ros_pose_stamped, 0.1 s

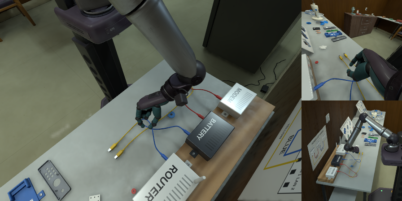R 448 -206 119, 16 -45 -88, -86 -50 10, 4, tips 16 32 123, 16 59 124, 6 44 73, -10 40 66, -21 39 59. Base. Camera 621 -338 621, -38 37 -85, 77 63 -7
pose: {position: {x: 0.4476, y: -0.2055, z: 0.1190}, orientation: {x: 0.844, y: -0.475, z: 0.187, w: 0.164}}
gripper: {position: 0.0041}
thumb: {thumb_x: 0.0158, thumb_y: 0.0322, thumb_z: 0.1231}
index: {index_x: 0.0162, index_y: 0.0590, index_z: 0.1237}
middle: {middle_x: 0.0064, middle_y: 0.0437, middle_z: 0.0734}
ring: {ring_x: -0.0101, ring_y: 0.0400, ring_z: 0.0655}
little: {little_x: -0.0210, little_y: 0.0394, little_z: 0.0586}
base: {forward: 0.0000, left: 0.0000, turn_left: 0.000}

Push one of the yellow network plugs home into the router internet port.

pose: {position: {x: 0.4335, y: -0.2359, z: 0.1180}, orientation: {x: 0.788, y: -0.546, z: 0.206, w: 0.195}}
gripper: {position: 0.0145}
thumb: {thumb_x: 0.0151, thumb_y: 0.0258, thumb_z: 0.1243}
index: {index_x: 0.0151, index_y: 0.0671, index_z: 0.1253}
middle: {middle_x: 0.0063, middle_y: 0.0437, middle_z: 0.0739}
ring: {ring_x: -0.0102, ring_y: 0.0399, ring_z: 0.0659}
little: {little_x: -0.0209, little_y: 0.0395, little_z: 0.0594}
base: {forward: 0.0001, left: 0.0000, turn_left: 0.000}
